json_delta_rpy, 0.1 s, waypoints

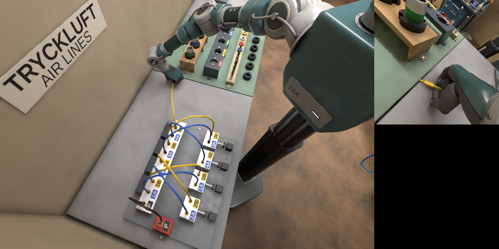R 241 -575 5, 5 -12 -99, -89 45 -10, 7, tips 18 31 106, 18 63 108, 6 43 74, -10 40 66, -21 39 60. Base. Camera 476 132 821, -20 -43 -88, -92 40 2

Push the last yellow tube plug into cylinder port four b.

{"arm": {"position": {"x": 0.0, "y": 0.0, "z": -2.0}, "rotation": {"roll": 0.0, "pitch": 0.0, "yaw": 0.1}, "grip": 0.08, "thumb": {"thumb_x": -0.2, "thumb_y": -0.9, "thumb_z": 0.2}, "index": {"index_x": 0.0, "index_y": -0.3, "index_z": 0.0}, "middle": {"middle_x": 0.0, "middle_y": 0.2, "middle_z": -0.4}, "ring": {"ring_x": -0.1, "ring_y": 0.0, "ring_z": -0.3}, "little": {"little_x": 0.2, "little_y": 0.0, "little_z": 0.0}}, "base": {"forward": 0.2, "left": 0.1, "turn_left": 0.0}}
